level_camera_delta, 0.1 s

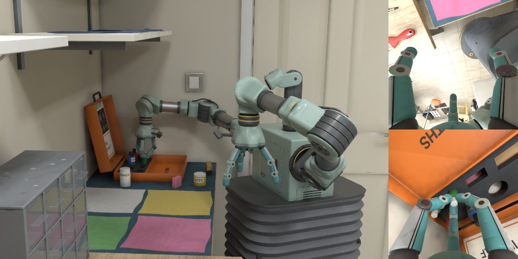R -226 587 2159, -4 100 -2, -94 -5 -34, 9, tips 0 -11 147, 12 7 147, -11 7 147. L 152 419 1327, 0 100 0, -17 0 99, 142, tips 0 82 147, 71 -41 147, -71 -41 147. Base. Camera 643, 0 21 98, 100 0 0

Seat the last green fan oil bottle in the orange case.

R501500500500500500499t500499500i501500500m499501500 L500500500500500500500 B500500500
